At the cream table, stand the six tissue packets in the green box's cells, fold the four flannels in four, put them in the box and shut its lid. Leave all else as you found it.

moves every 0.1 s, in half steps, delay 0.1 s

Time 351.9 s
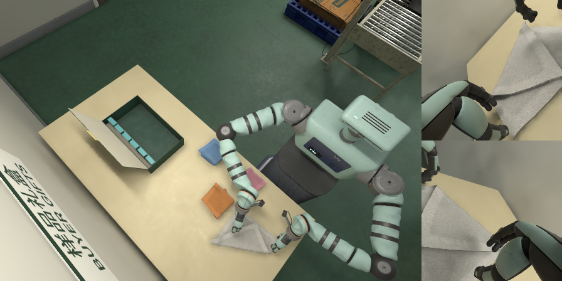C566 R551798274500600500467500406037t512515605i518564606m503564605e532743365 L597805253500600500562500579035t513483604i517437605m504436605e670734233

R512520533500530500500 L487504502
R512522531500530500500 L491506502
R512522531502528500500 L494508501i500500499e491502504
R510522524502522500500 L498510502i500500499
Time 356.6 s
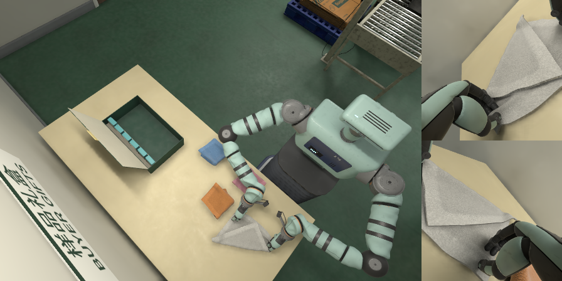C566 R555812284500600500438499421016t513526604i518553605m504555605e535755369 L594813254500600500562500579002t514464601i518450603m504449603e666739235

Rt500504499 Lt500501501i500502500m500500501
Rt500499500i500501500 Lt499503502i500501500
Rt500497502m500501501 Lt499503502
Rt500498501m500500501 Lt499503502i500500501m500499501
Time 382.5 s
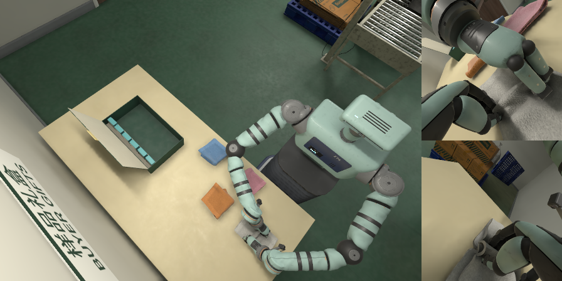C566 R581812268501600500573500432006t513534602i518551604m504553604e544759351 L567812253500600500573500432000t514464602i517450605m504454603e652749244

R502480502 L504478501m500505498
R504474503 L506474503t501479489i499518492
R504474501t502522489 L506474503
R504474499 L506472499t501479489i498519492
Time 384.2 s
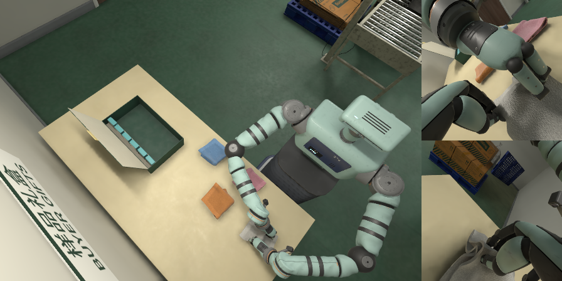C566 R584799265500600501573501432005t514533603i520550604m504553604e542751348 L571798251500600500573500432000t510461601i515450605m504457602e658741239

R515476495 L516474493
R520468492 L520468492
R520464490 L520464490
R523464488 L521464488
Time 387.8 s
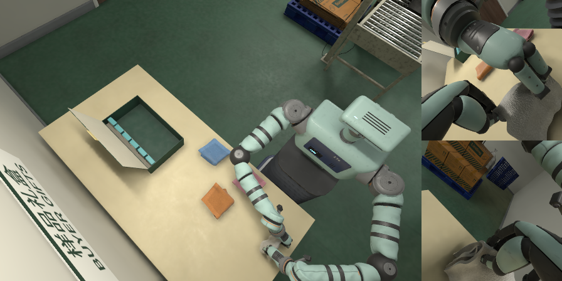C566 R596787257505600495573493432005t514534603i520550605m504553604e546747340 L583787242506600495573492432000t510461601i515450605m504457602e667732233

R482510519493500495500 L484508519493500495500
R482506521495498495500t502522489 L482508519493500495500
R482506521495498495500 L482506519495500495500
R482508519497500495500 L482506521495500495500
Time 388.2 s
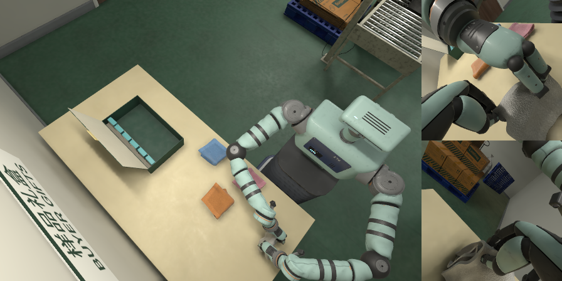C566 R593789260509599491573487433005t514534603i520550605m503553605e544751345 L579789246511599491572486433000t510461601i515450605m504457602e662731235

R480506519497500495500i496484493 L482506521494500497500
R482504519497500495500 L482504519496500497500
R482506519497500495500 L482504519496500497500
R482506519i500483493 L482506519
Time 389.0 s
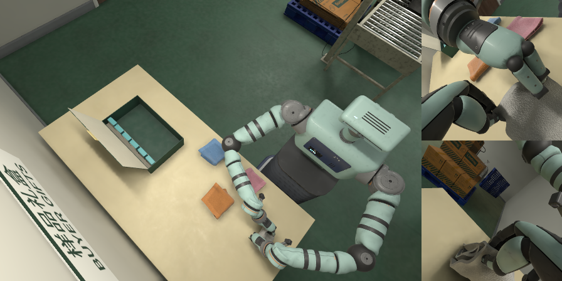C566 R584793268514598487572481433005t512534603i517551605m503552605e540756357 L571793253515598487572480433000t510461601i515450605m504457602e651732240

R482506519 L484504519
R484508519 L484508519
R484506517502500500500 L483508517
R483506517 L484508517
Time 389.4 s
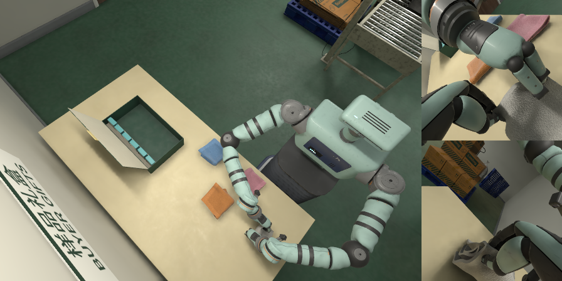C566 R580795272514598487572480433005t512534603i517551605m503552605e538757362 L567795257516598486571479433000t510462601i515450605m504457602e647733243

R483508517 L484506517502500502500
R484508517502500502500 L484506517
R484508517 L486510518502500502500
R486510518502500502500 L486512518
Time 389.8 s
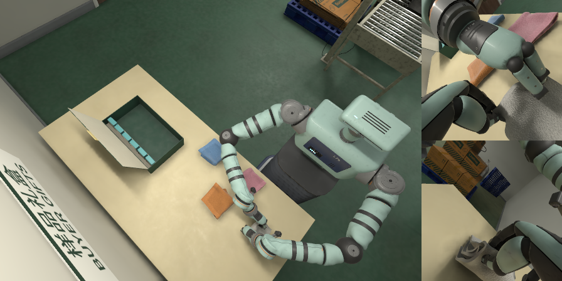C566 R575798276513598488572482433005t513534603i517551605m503552605e537758367 L562798261515598487572481433000t510461601i515450605m504457602e642736247

R487512516502500502500 L487512516501500504500
R485512513502500502500 L487512514
R487512514504500503500 L487512514502500502500
R487514516504500503500 L487512514502500502500
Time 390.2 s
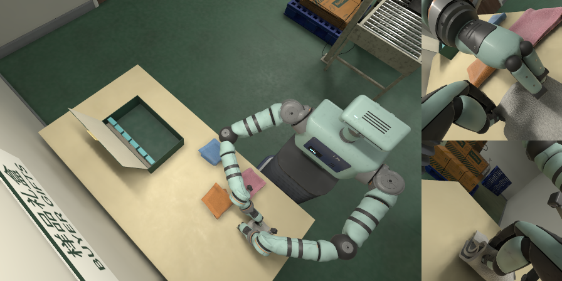C566 R572801280512599490572484433005t513534603i517551605m503552605e536759370 L559802265513599488572483433000t510461601i515450605m504457602e639738250

R487514514502500502500 L489514514502500502500
R490514512502500502500 L491514515502500502500
R490514512502500502500 L491514513501500504500
R492514511502500502500 L492514511
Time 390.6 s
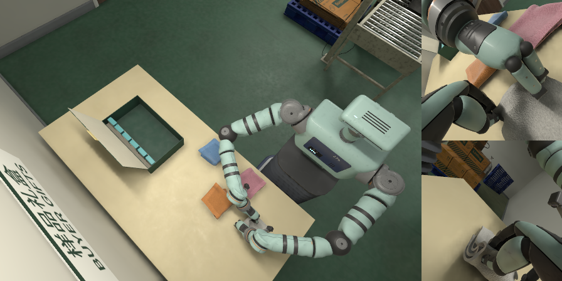C566 R569805282511599491573486433005t513534603i517551605m503552605e536760372 L556806267511599490572485433000t510461601i515450605m504457602e637742253

R492514509502500502500 L492512511502500502500
R494512509502500502500t503522489 L495510507
R497508507502500502500 L497508506502500502500
R497504504 L499506504
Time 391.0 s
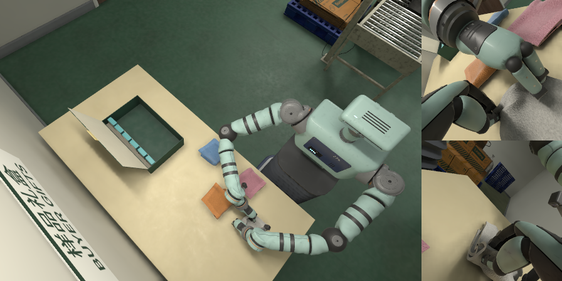C566 R567808284509599492573488433005t512534603i517551605m503552604e537760373 L554808269510599491572486432000t510461601i515450605m504457602e636744255

R500502502
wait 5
L504496501
hold
hold
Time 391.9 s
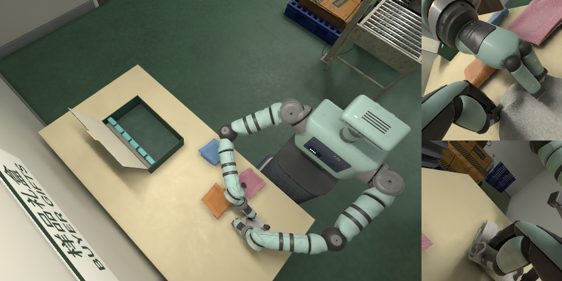C566 R567809284509599492573488433005t512534603i517551605m503552604e537761373 L554809269510599491572487432000t510461601i515450605m504457602e635745256

R504490499502500502500 L506490499502500500500
R509482496 L509482496502500502500
R512474492501500504500 L512472492502500502500
R514468488503500505500 L514466490504500503500
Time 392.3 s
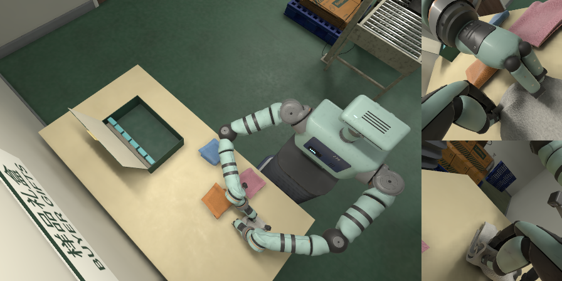C566 R567807284508599493573490432005t512534603i517550605m503552604e536760373 L554807269509599492573488432000t510461601i515450605m504457602e636744254

R514464488504500503500 L514464488503500505500e516482479
R514464488504500503500 L514464488503500505500
R514464490503500505500 L514466488504500503500
R516464489 L514464488504500503500
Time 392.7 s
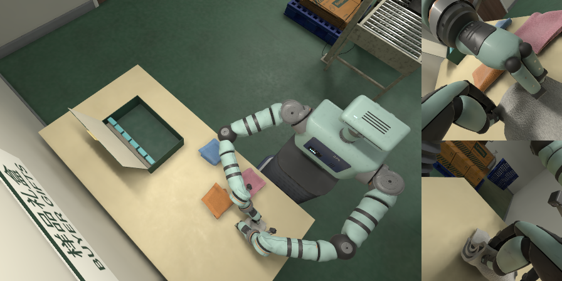C566 R570800281505600496573493432005t512534603i517550605m503552604e535755369 L557800266506600494573492432000t510461601i515450605m504457602e641740249

R519462485504500503500 L519460485504500503500
R522456482 L524456482504500503500
R525454476502498502500 L524454478504500503500
R527452475502498502500 L527452477
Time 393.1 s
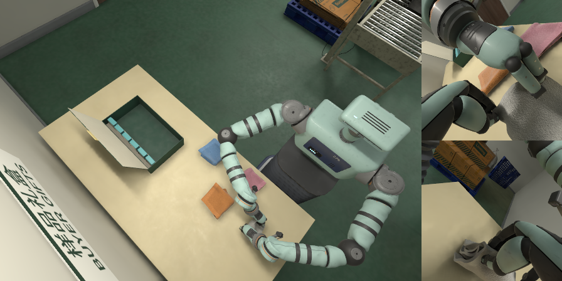C566 R573791277503600498573496432005t512534603i517550605m503552604e534750363 L561791262504600497573495432000t510461601i515450605m504457602e646736244

R527452475502500502500 L527452475502500502500
R527452475502500502500 L527452477
R529452475502500502500 L527452477502500502500
R527452477502500502500 L527452477e525476486
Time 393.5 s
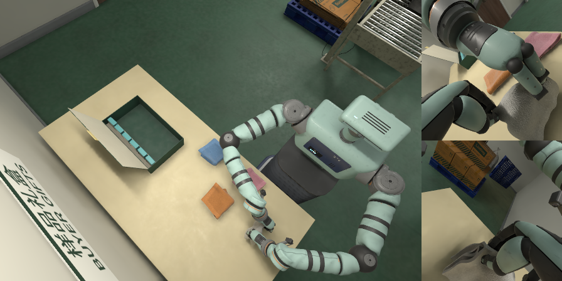C566 R579781271501600499574499432005t513534603i517550605m503552604e536743355 L566781257502600498573497432000t510461601i515450605m504457602e652732240

R527452475502500502500t503523489 L527452475502500500500e523474488
R529454475 L529454475504500501500e525480488
R532460473500500502500 L532460473
R532466469m501492497 L532466471
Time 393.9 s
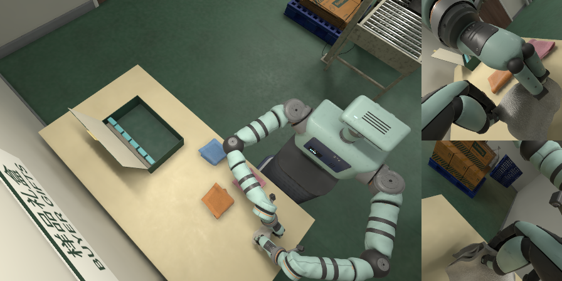C566 R585772265500600501574500432005t513534603i517550605m503552604e539736347 L572772251501600500573499432000t510461601i515450605m504457602e659726236

R532468469i500483493 L532468469
R534470470 L532470469
R534472472t503524488 L532470471
R532472471 L532470471
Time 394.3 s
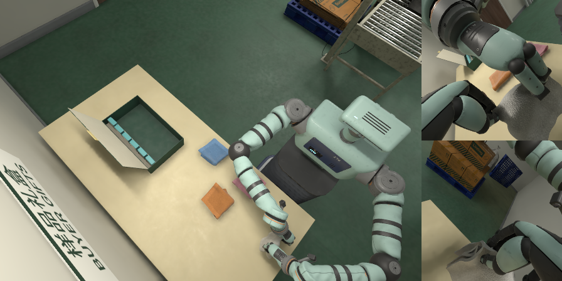C566 R592766258499600501574501432005t514533603i520550605m504552605e544732338 L579765243501600500573500432000t510461601i515450605m504457602e665723234

R525476476 L527474477
R519482485 L519482485
R509488496 L509490494
hold
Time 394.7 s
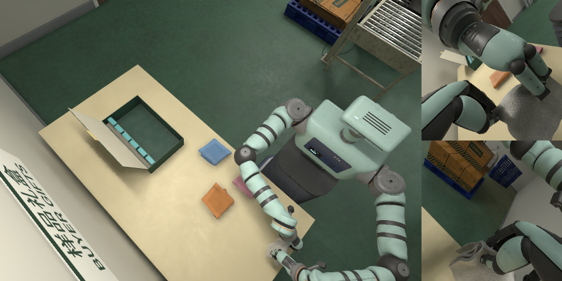C566 R597762253499600501574501432005t514533603i520550605m504552605e549728332 L584761238501600500573500432000t510461601i515450605m504457602e670721232

hold
hold
hold
R502498502
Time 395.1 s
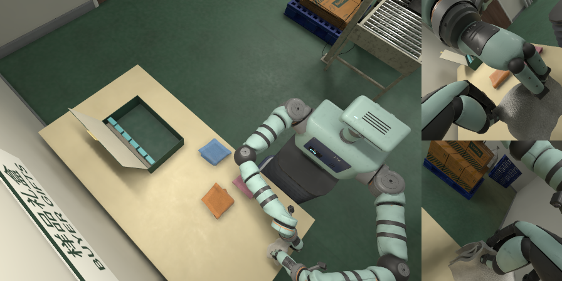C566 R597761253499600500574501432005t514533603i520550605m504552605e549728332 L584761238501600500573499432000t510461601i515450605m504457602e670721232

L499496504
hold
hold
L499498504
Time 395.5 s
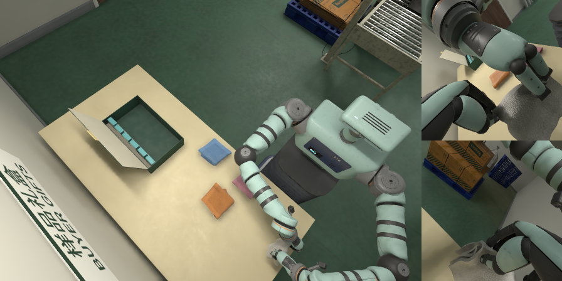C566 R597762253499600500574501432005t514533603i520550605m504552605e549728332 L584761238501600500573499432000t510461601i515450605m504457602e670721232

hold
hold
hold
hold
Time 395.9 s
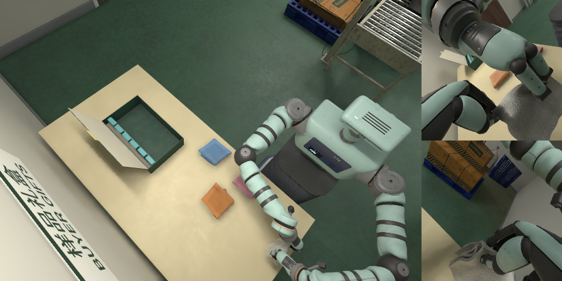C566 R597762253499600500574501432005t514533603i520550605m504552605e549728332 L584761238501600500573499432000t510461601i515450605m504457602e670721232

hold
hold
B500499500
B500496500
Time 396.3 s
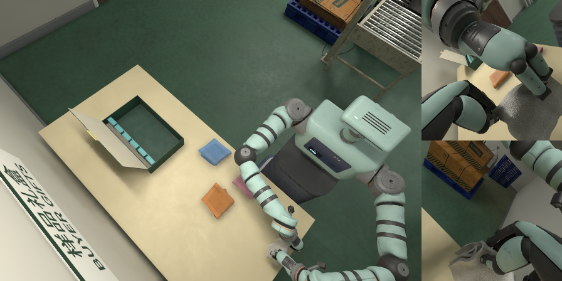C566 R597762253499600500574501432005t514533603i520550605m504552605e549728332 L584761238501600500573499432000t510461601i515450605m504457602e670721232

B500490500
B500484500
B500479500
B500473500
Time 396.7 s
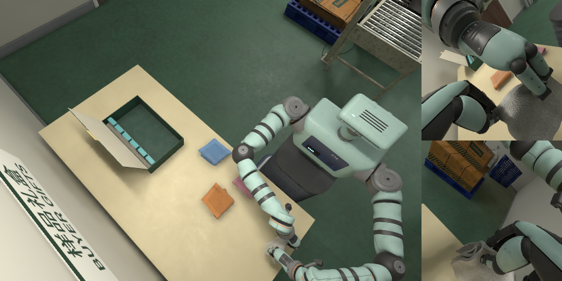C566 R594762256499600501574501432005t514533603i520550605m504552605e546728335 L580761241501600500573500432000t510461601i515450605m504457602e667721235

B500468500
B500464500
B500459500
B499454500
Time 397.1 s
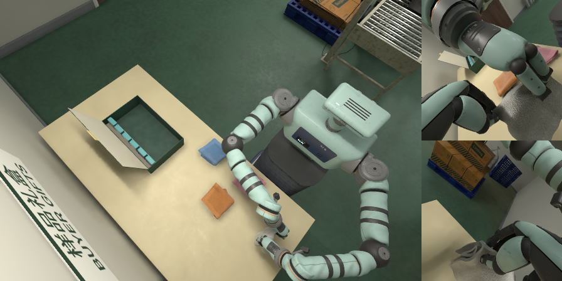C566 R583762266499600501574501432005t514533603i520550605m504552605e536728344 L569761252501600500573499432000t510461601i515450605m504457602e657721244

B499450500
B500446499
B500442499
B500439500
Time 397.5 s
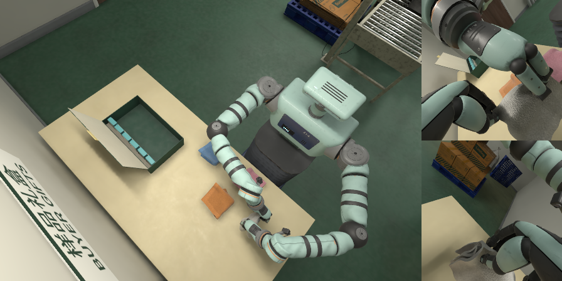C566 R566761282499600500573501432005t514533603i520550605m504552605e520728360 L552761268501600500573499432000t510461601i515450605m504457602e641721259

B500436500
B500434500
B499432500
B499431500
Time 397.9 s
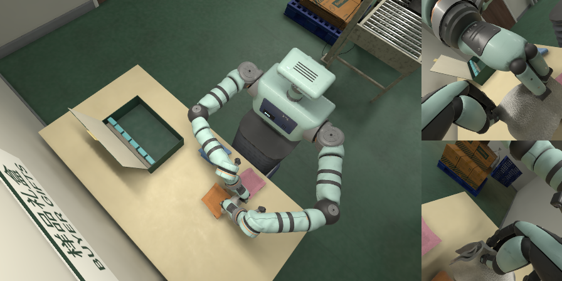C566 R545762301499600501574501432005t514533603i520550605m504552605e499728379 L531761287501600500573499432000t510461601i515450605m504457602e620721279

B500429499
B500428499
B500427500
B500427500
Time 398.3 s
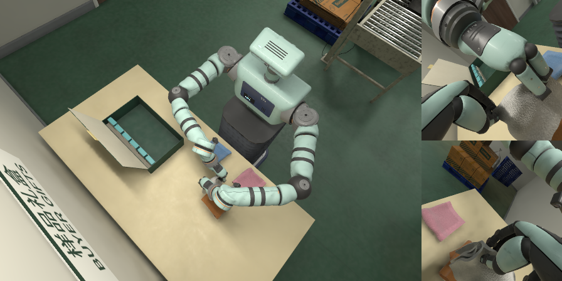C566 R522762323499600500573501432005t514533603i520550605m504552605e477728400 L508761309501600500573499432000t510461601i515450605m504457602e597721300

B499427500
B499429500
B500430500
B500432499
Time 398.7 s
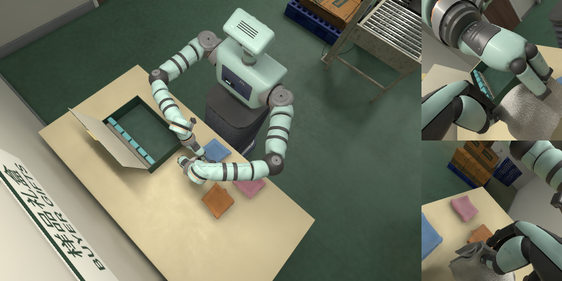C566 R498761346499600500573501432005t514533603i520550605m504552605e453728423 L485761331501600500573499432000t510461601i515450605m504457602e574721322

B500434500
B500436500
B499439500
B499442500
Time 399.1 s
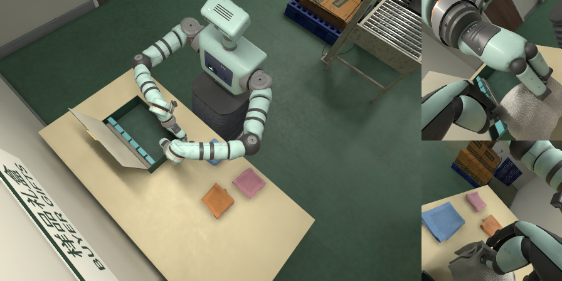C566 R477762366500600500573501432005t514533603i520550605m504552605e432728443 L463761351501600500573499432000t510461601i515450605m504457602e552721343

L504496503500500502500 B500445500
B500449499
B500454499
B500458500
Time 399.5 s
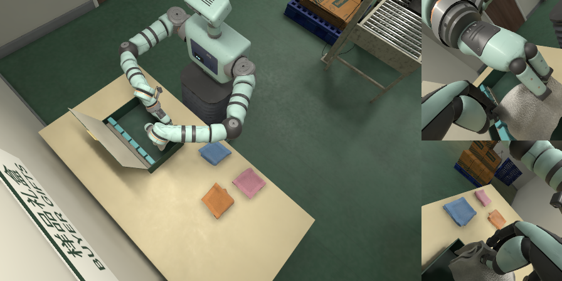C566 R457761384500600500573500432005t514533603i520550605m504552605e410728463 L444761370501600500573500431000t510461601i515450605m504457602e531721363

B500463500
L506496499 B500468500
B500473500
B500478500
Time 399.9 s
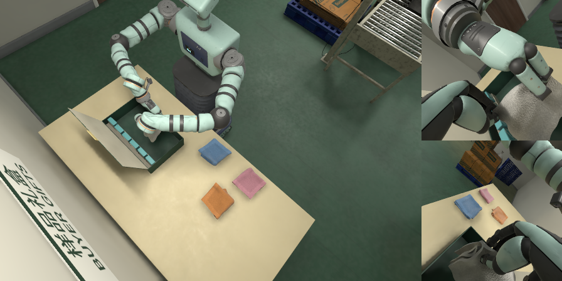C566 R448761393500600500573500432005t514533603i520550605m504552605e401728472 L434761379501600500573499431000t510461601i515450605m504457602e522721371

B500483500
B500489500
B499495500
hold
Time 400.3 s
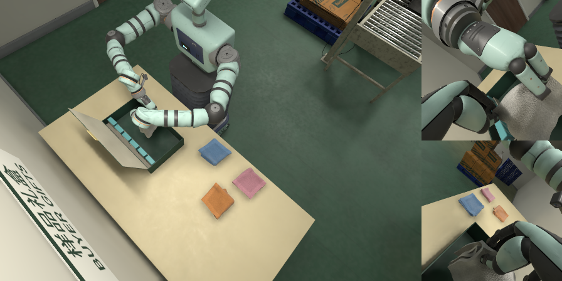C566 R443761398500600500573500432005t514533603i520550605m504552605e396728477 L429761383501600500573499431000t510461601i515450605m504457602e517721376

hold
hold
hold
hold
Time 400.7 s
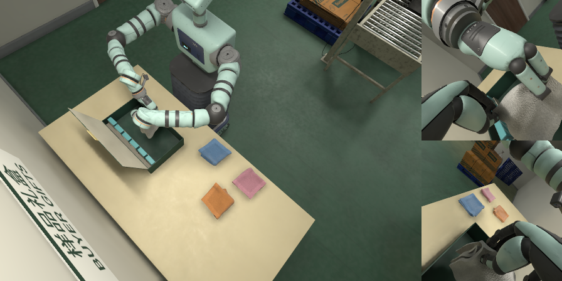C566 R444762397499600501573501432005t514533603i520550605m504552605e396728477 L430761383500600500573500431000t510461601i515450605m504457602e517721377

hold
hold
hold
hold
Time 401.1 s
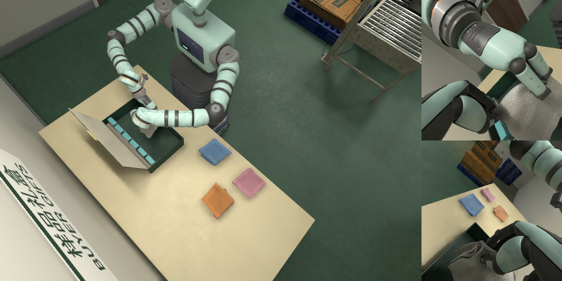C566 R444762397499600500573501432005t514533603i520550605m504552605e396728477 L430761383500600500573500431000t510461601i515450605m504457602e517721377

hold
hold
hold
hold
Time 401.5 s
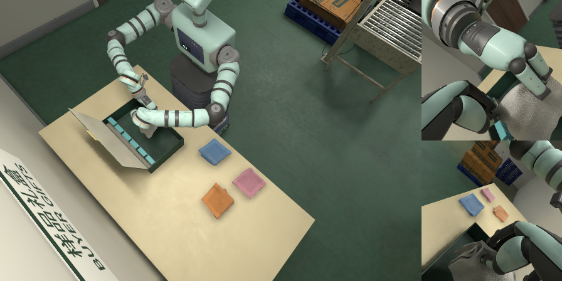C566 R444762397499600500573501432005t514533603i520550605m504552605e396728477 L430761383500600500573500431000t510461601i515450605m504457602e517721377

hold
hold
hold
hold
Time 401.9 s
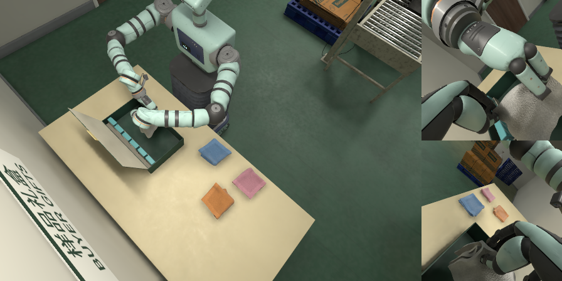C566 R444762397499600500573501432005t514533603i520550605m504552605e396728477 L430761383500600500573500431000t510461601i515450605m504457602e517721377

hold
hold
hold
hold
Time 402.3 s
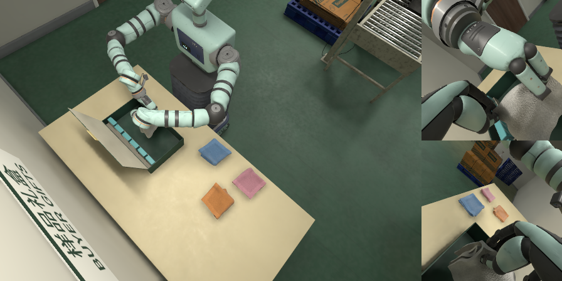C566 R444762397499600500573501432005t514533603i520550605m504552605e396728477 L430761383500600500573500431000t510461601i515450605m504457602e517721377

R502504500495500495500 L502504500495500495500
R505514497490500490500 L505514495490500490500
R506522491487500485500 L508524491487500485500
R507528487481500480500 L508530489483500483500
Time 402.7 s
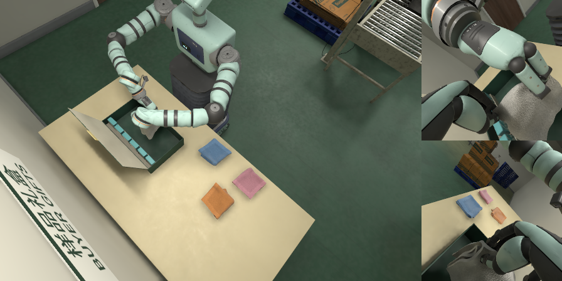C566 R445765396506600494573491432005t514534603i521550605m504552605e395734479 L431765381507600494572491432000t510461601i515450605m504457602e515721377

R509534487480500478500m500491496 L510534488479498480500
R508534489480500478500 L510534488478498477500
R508532489480500478500 L510532490480500478500
R508532491480500478500i496482492 L507530493481500480500
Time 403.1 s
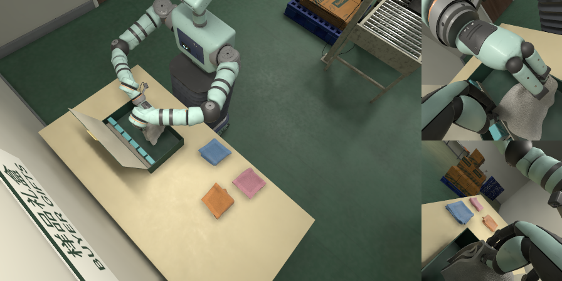C566 R447772392521596481570472435004t514535603i521551605m504553605e396745482 L433772378521596481570471435000t510462601i515450605m504457602e512720378

R502532498481500480500 L502530498481500482500
R499528504481500480500 L500528502481500482500
R497526506483500483500 L497526506483500483500
R495526507485500483500 L497526507485500483500
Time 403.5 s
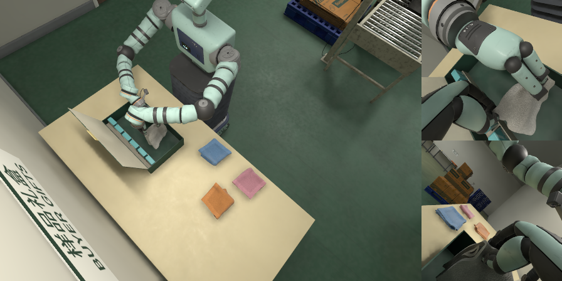C566 R447779391536587467564451441004t513536603i518551606m503553606e400762488 L434780377536587467564451441000t510462601i515450605m504457602e504720381

R497528507485500483500 L497524507485500483500
R497526507485500485500 L495524507485500485500
R494522509486502487500 L492522511488500488500t506480490
R490518512492502490500 L491516513491500492500
